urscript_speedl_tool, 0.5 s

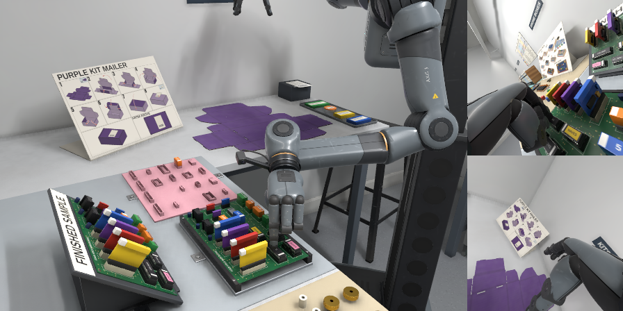R 67 104 1466, 0 100 0, -96 0 28, 96, tips 17 -13 122, 29 106 123, 6 107 125, -18 107 121. L 82 443 611, -3 90 -42, 0 43 91, 0, tips 23 -44 81, 24 -50 125, 6 -44 75, -13 -40 67. Base. Camera 1342, 0 41 91, 100 0 0

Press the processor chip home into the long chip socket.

speedl(in_tool([0.000, 0.000, 0.000, 0.00, 0.00, 0.00]), a=5) # right
rq_move(0) # right
set_thumb([0.000, 0.000, 0.000]) # right
set_index([0.000, 0.000, 0.000]) # right
set_middle([0.000, 0.000, 0.000]) # right
set_ring([0.000, 0.000, 0.000]) # right
speedl(in_tool([-0.001, -0.014, -0.022, 0.00, 0.00, 0.00]), a=5) # left
rq_move(255) # left
set_thumb([0.000, 0.000, 0.000]) # left
set_index([-0.002, 0.008, -0.003]) # left
set_middle([0.000, 0.000, 0.000]) # left
set_ring([0.000, 0.000, 0.000]) # left
set_base([0.000, 0.000, 0.000])
